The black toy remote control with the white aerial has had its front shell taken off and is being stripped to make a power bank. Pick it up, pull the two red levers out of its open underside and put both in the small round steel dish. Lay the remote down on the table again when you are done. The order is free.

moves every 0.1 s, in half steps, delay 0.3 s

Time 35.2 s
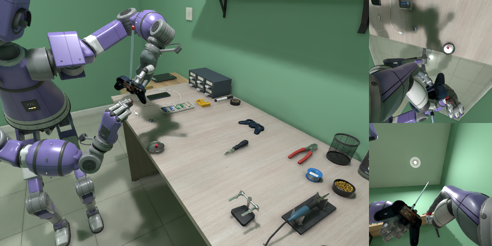C528 R456571412558468575518415450000t515537624i516555625m507545563r490542556e356592382 L459564430463538415529418451037t515482624i521436625m504424625r488424621e438519518

R507550505476506543500t502510497i502490496r500501500
R513560512473508549500t502512496i502488495
R517566521473508553500t502510497i502490496
R522568529473508553500t502509497i501492497
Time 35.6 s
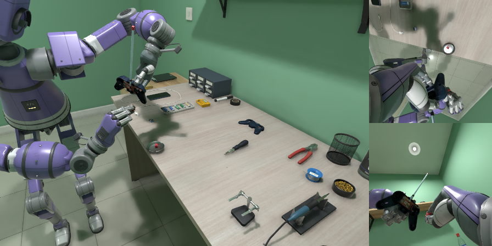C528 R457578412564488576534416458000t515537624i516555625m507545563r490542556e351592375 L459564430463538415529418451037t515482624i521436625m504424625r488424621e438519518

R525570536471508552500t502510497i501491497
R525572540471508552500
R527572542473508553500
R527572540473508551500e536512545
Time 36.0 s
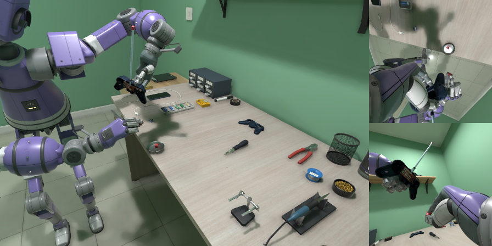C528 R461595417565530570563427472000t515537624i516554625m507545563r490543556e346590369 L459564430463538415529418451037t515482624i521436625m504424625r488424621e438519518

R526564534474508545500e545490539
R522554527478508539500t502508498e547472529
R515538520486504528500
R511524512490502517500
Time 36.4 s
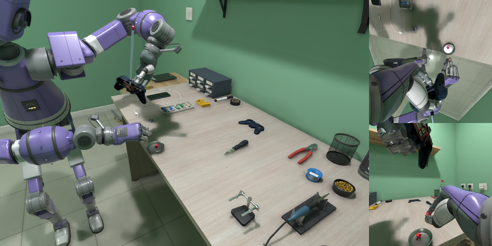C528 R466612426550566557585452481000t515538624i516555625m507545563r490543556e350594376 L459564430463538415529418451037t515482624i521436625m504424625r488424621e438519518

R505512505t501509497i501491497
R502502502498502502500
hold
hold
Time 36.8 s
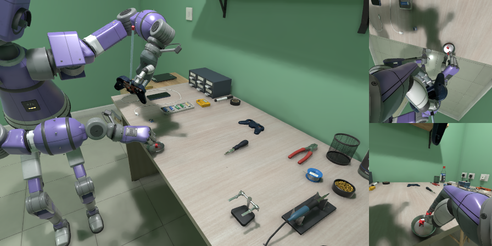C528 R469620429538579548592466482000t516537624i516555625m507545563r490543556e359588381 L459564430463538415529418451037t515482624i521436625m504424625r488424621e438519518

R504506499
R508512497
R510520497500498502500
R510524497
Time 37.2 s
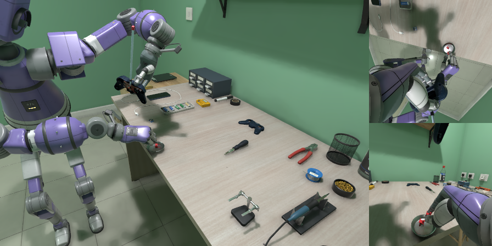C528 R469620429539579547592466482000t515538624i516555626m507545563r490543556e359589382 L459564430463538415529418451037t515482624i521436625m504424625r488424621e438519518

R508526497502500500500
R504524499
R500518500
R500510500t501506498i501493498
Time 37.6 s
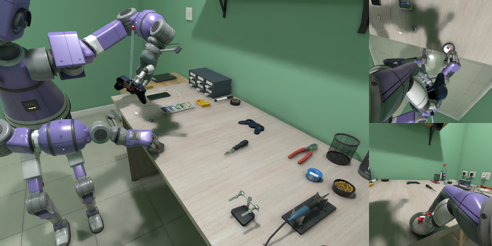C528 R471624429537580548593467483000t515538624i516555626m507545563r490543556e361587384 L459564430463538415529418451037t515482624i521436625m504424625r488424621e438519518

R500504500t500502499i500498499
R500502500t500499500i500501500
Rt500499500i500501500
Rt500498500i500501500
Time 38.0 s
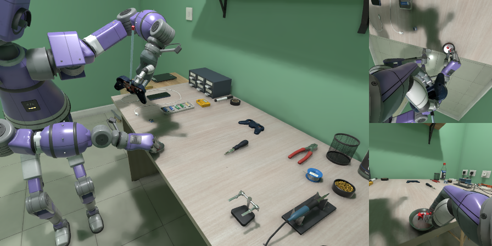C528 R472628429538579548593467482000t515537624i516555626m507545563r490543556e361588385 L459564430463538415529418451037t515482624i521436625m504424625r488424621e438519518

Rt500497500i500502499
Rt500493500i499507499m500500502r500499501
Rt499491501m500500504r500499505
Rt499491501m500500505r500497507
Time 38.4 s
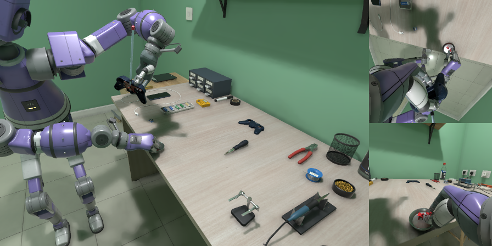C528 R472628429538579548593467482000t516537624i516557626m507545563r490543556e361588385 L459564430463538415529418451037t515482624i521436625m504424625r488424621e438519518

Rt499491501i500501500m499499507r500498507
Rt498492501r500499505
Rt498492502m500500502
Rt497493502m500500502
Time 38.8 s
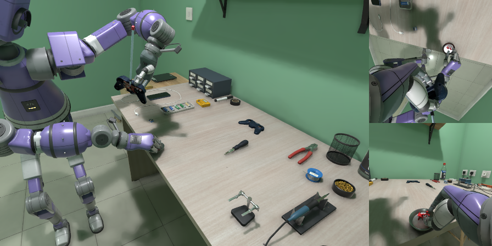C528 R472628429538579548593467482008t516531623i515564625m507544569r490540563e361588385 L459564430463538415529418451037t515482624i521436625m504424625r488424621e438519518

Rt497493502m500500502r500500501
hold
Rm500500502
Rt497493501
R500504500t496493501
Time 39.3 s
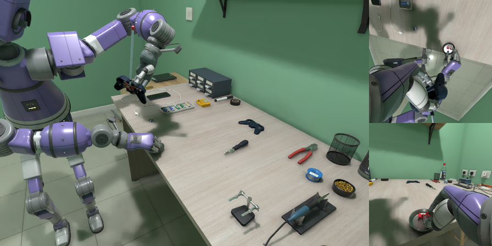C528 R472627429538579548593467482009t516529624i515564625m506544574r490540566e361588385 L458564430463538415529418451037t515482624i521436625m504424625r488424621e438519518

R500498500
R498486500
R494470497
R489454492t500501500
R472440486t502506499 L504504499499504496500
R455432476t502507499 L513508496497512490500
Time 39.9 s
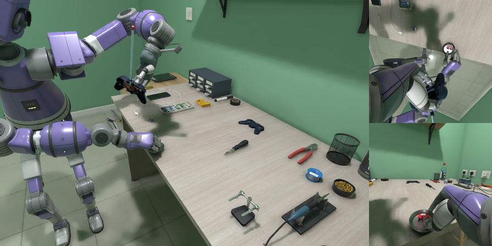C528 R472626429537579548593467482014t513525625i515564625m506544574r490540566e361588385 L459564430463538415529418451037t515482624i521436625m504424625r488424621e438519518

R436432465e455470427 L521516493494522483500
R423434459e440462419 L530522490491532477500
R421442459 L540528487490540470500
R432452464 L544532486488544468500
